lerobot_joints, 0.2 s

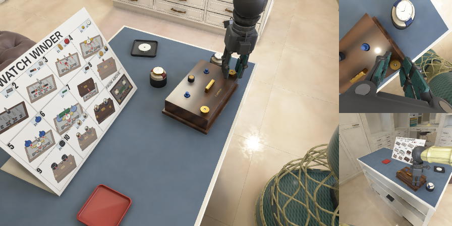R joints 146 44 51 122 125 76 144, 573 -169 85, 0 1 -100, -99 -11 0, 33. Torso joints 407. Base. Camera 768 517 653, 0 -65 -76, -100 -4 3
{"j1.pos": 145.9, "j2.pos": 44.2, "j3.pos": 51.0, "j4.pos": 121.7, "j5.pos": 125.1, "j6.pos": 76.1, "j7.pos": 143.6, "grip.pos": 30, "t1.pos": 406.7, "forward.pos": 0.0, "left.pos": 0.0, "turn_left.pos": 0.0}

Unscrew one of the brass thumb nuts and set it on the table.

{"j1.pos": 147.3, "j2.pos": 43.5, "j3.pos": 49.3, "j4.pos": 121.9, "j5.pos": 125.8, "j6.pos": 74.9, "j7.pos": 154.8, "grip.pos": 9, "t1.pos": 406.7, "forward.pos": 0.0, "left.pos": 0.0, "turn_left.pos": 0.0}
